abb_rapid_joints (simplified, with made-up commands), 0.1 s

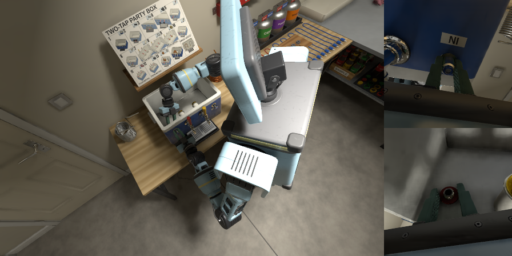R joints 90 8 -86 62 111 -70 -112, 499 73 166, -26 54 -80, -42 -81 -41, 32. L joints 8 27 -30 121 -14 -15 33, 451 102 160, 87 -50 -2, 50 87 1, 20. Torso joints 494. Base. Camera 30 420 1079, 33 -36 -87, -89 -43 -16
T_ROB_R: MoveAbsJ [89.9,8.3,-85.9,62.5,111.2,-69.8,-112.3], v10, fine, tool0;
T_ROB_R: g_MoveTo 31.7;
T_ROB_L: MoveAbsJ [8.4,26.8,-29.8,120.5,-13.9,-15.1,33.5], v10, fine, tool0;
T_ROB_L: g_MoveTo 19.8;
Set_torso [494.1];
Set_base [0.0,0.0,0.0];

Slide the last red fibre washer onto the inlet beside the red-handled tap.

T_ROB_R: MoveAbsJ [89.9,8.5,-85.9,63.1,111.1,-69.6,-111.9], v30, fine, tool0;
T_ROB_R: g_MoveTo 0.0;
T_ROB_L: MoveAbsJ [8.6,26.8,-29.9,120.4,-13.9,-15.1,33.5], v10, fine, tool0;
T_ROB_L: g_MoveTo 0.0;
Set_base [-0.1,-0.1,0.0];
